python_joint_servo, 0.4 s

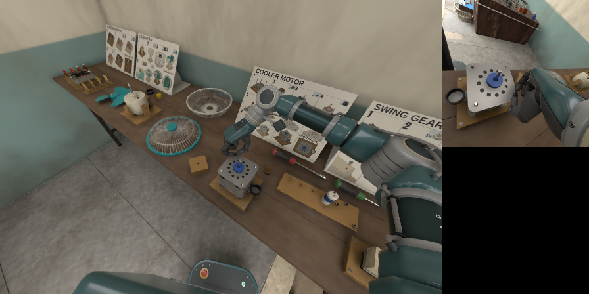R joints 82 28 -85 85 120 -76 -60, 476 32 118, -13 -3 -99, -43 90 3, 6, tips 17 32 106, 18 63 108, 6 43 74, -10 40 65, -21 38 58. Torso joints 648. Base. Camera 130 13 565, 63 13 -76, 20 -98 0
arm.servo_j([1.436, 0.484, -1.490, 1.491, 2.090, -1.335, -1.050])
arm.gripper.move(0.006)
arm.move_thumb(0.017, 0.032, 0.106)
arm.move_index(0.018, 0.063, 0.108)
arm.move_middle(0.006, 0.043, 0.074)
arm.move_ring(-0.010, 0.040, 0.065)
arm.move_little(-0.021, 0.038, 0.058)
torso.move(0.648)
base.move(0.000, 0.000, 0.000)

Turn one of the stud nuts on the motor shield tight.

arm.servo_j([1.472, 0.198, -1.541, 1.135, 2.176, -1.876, -1.868])
arm.move_middle(0.006, 0.044, 0.074)
arm.move_ring(-0.010, 0.040, 0.066)
arm.move_little(-0.021, 0.039, 0.059)
torso.move(0.644)
